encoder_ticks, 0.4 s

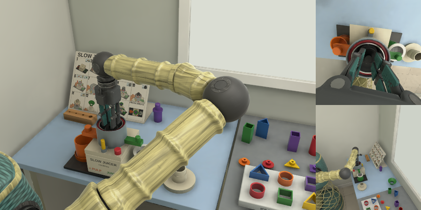R joints 123 38 71 114 -65 -82 -100, 630 -81 215, 0 0 -100, -18 -98 0, 28. Torso joints 503. Base. Camera -293 -594 926, 80 28 -53, 32 -95 -1
3452,2484,2852,3350,1305,1110,912,28,503,0,0,2048

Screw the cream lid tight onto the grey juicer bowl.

3481,2552,2862,3352,1320,1057,861,37,504,0,0,2048
